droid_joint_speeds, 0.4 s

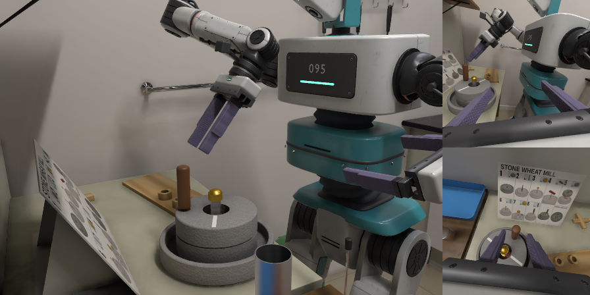R joints 120 24 -100 131 -102 91 117, 421 -86 258, 61 -11 -78, -18 -98 0, 54. L joints -12 51 26 114 -38 103 -51, 247 236 265, -25 -95 -17, -93 19 30, 128. Torso joints 386. Base. Camera 858 605 476, -56 -78 -27, -81 59 -3

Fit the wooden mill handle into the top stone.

[0.07, 0.01, 0.10, 0.00, 0.13, 0.05, -0.03, 0.58, 0.00, 0.00, 0.00, 0.00, 0.00, 0.00, 0.00, 0.00, 0.000, 0.000, 0.000, 0.000]
